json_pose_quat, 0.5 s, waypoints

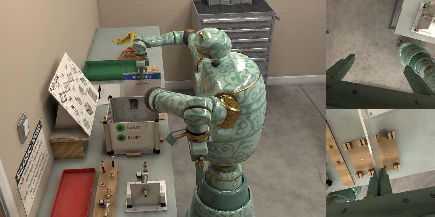R 412 -509 175, 0 -3 -100, -1 -100 3, 3. L 228 578 386, 0 0 -100, 0 -100 0, 110. Base. Camera 361 1513 1187, -3 -85 -52, -100 5 -3
{"right": {"position": [0.412, -0.509, 0.175], "rotation": [0.016, 1.000, -0.007, 0.002], "gripper": 0.003}, "left": {"position": [0.228, 0.578, 0.386], "rotation": [0.000, -1.000, 0.000, 0.002], "gripper": 0.110}, "base": [0.000, 0.000, 0.000]}

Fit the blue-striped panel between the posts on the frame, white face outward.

{"right": {"position": [0.410, -0.494, 0.350], "rotation": [0.015, 1.000, 0.015, 0.002], "gripper": 0.000}, "left": {"position": [0.228, 0.579, 0.386]}}
